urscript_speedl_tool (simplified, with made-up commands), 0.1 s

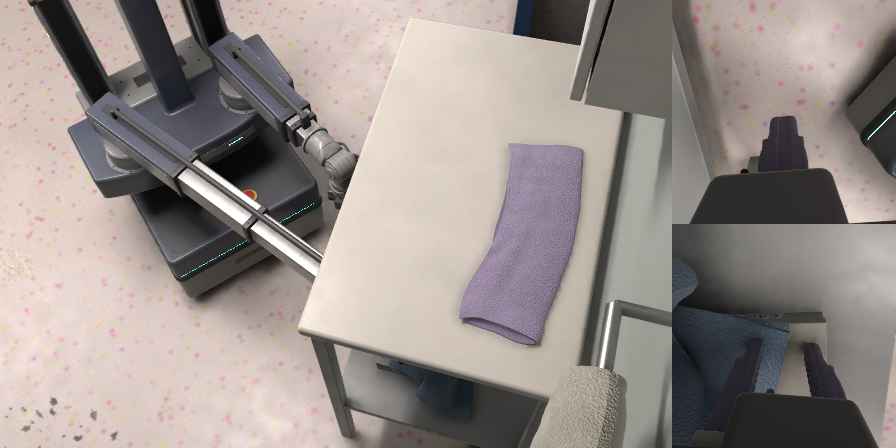R -23 1745 637, 11 99 -5, -88 12 45, 36. L -122 1747 1027, 0 100 0, -95 0 31, 0. Camera 2105, -8 86 50, 100 9 0

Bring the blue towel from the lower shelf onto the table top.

right: speedl(in_tool([-0.003, -0.021, 0.003, 0.00, 0.00, 0.00]), a=5)
right: rq_move(154)
left: speedl(in_tool([0.000, 0.000, 0.000, 0.00, 0.00, 0.00]), a=5)
left: rq_move(255)
